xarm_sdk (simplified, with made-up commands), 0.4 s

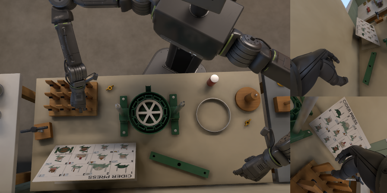R 517 -282 911, 12 -17 -98, 81 59 -1, 28, tips 13 19 104, 20 59 106, 5 59 105, -9 33 55, -18 33 50. L 432 400 1142, 10 -4 -99, -93 34 -11, 32, tips 13 -9 104, 13 -70 106, 5 -36 62, -9 -34 56, -18 -32 50. Base. Camera 550 77 2048, -18 -11 -98, -50 87 0
right.set_servo_cartesian([516.9, -281.6, 911.2, -179.7, 12.1, 125.9])
right.set_gripper_position(291)
right.move_thumb(12.7, 19.2, 104.4)
right.move_index(19.7, 59.3, 105.6)
right.move_middle(5.3, 59.5, 105.3)
right.move_ring(-8.5, 33.5, 55.1)
right.move_little(-17.7, 32.8, 49.9)
left.set_servo_cartesian([431.7, 399.7, 1141.7, -173.8, -0.3, -110.0])
left.set_gripper_position(334)
left.move_thumb(12.9, -8.9, 104.5)
left.move_index(13.0, -69.9, 105.6)
left.move_middle(5.5, -36.4, 62.3)
left.move_ring(-8.5, -33.7, 55.6)
left.move_little(-18.0, -32.5, 50.3)
base.move(0.0, 0.0, 0.0)

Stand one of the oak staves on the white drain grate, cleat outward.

right.set_servo_cartesian([517.9, -282.2, 898.6, -179.7, 12.1, 125.9])
right.move_thumb(12.8, 18.5, 104.5)
right.move_index(19.7, 59.5, 105.6)
right.move_middle(5.3, 59.0, 104.8)
right.move_ring(-8.6, 33.5, 54.8)
right.move_little(-18.2, 32.8, 49.6)
left.set_servo_cartesian([431.7, 399.2, 1141.4, -173.8, -0.3, -110.0])
left.set_gripper_position(338)
left.move_thumb(12.9, -8.7, 104.6)
left.move_middle(5.5, -36.6, 61.7)
left.move_ring(-8.6, -33.9, 55.4)
left.move_little(-17.8, -32.5, 50.0)
